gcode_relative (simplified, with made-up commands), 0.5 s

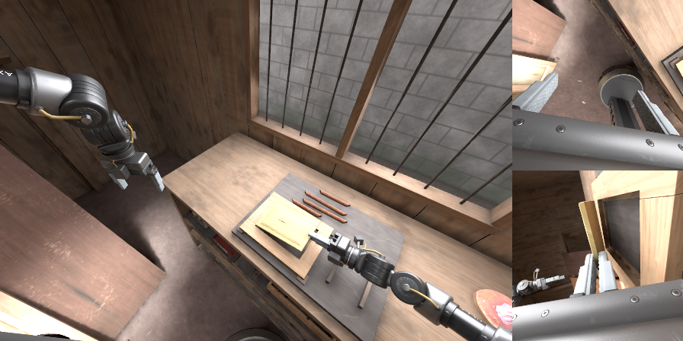R 475 -169 99, 57 79 -22, -10 -20 -97, 6. L 495 394 300, 0 0 -100, 0 -100 0, 110. Base. Camera 132 7 758, 71 6 -70, 8 -100 0

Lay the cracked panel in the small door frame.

T1 G91 G1 X-2.9 Y2.6 Z-6.1 A0.4 B0.5 C-0.3 S0.0
